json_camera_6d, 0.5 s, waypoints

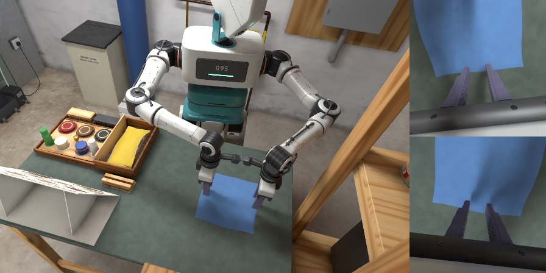R 11 196 996, -4 68 73, -25 70 -66, 35. L 192 240 969, -12 68 73, 25 -69 68, 35. Base. Camera 898, 7 -68 -73
{"right": {"position": [0.011, 0.196, 0.996], "rotation": [0.967, 0.210, -0.142, -0.250, 0.704, -0.665], "gripper": 0.035}, "left": {"position": [0.192, 0.240, 0.969], "rotation": [-0.961, -0.260, 0.089, 0.249, -0.690, 0.679], "gripper": 0.035}, "base": [0.000, 0.000, 0.000]}

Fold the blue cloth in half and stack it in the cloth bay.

{"right": {"position": [0.005, 0.213, 1.015], "rotation": [0.962, 0.219, -0.166, -0.273, 0.689, -0.672], "gripper": 0.035}, "left": {"position": [0.187, 0.259, 0.989], "rotation": [-0.958, -0.266, 0.105, 0.266, -0.690, 0.673], "gripper": 0.035}, "base": [0.000, 0.000, 0.000]}
